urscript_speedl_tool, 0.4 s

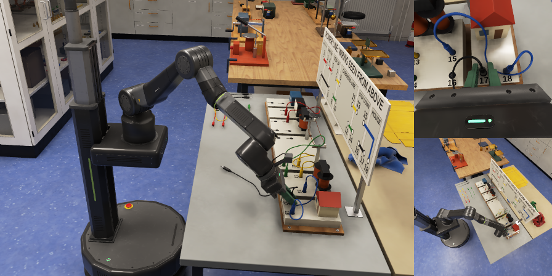R 296 795 1025, 67 74 -5, -8 0 -100, 19. Base. Camera 854, 1 49 87, 100 -2 0

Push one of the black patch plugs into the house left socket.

speedl(in_tool([0.008, -0.001, 0.004, 0.00, 0.00, 0.00]), a=5)
rq_move(255)
set_base([0.000, 0.000, 0.000])
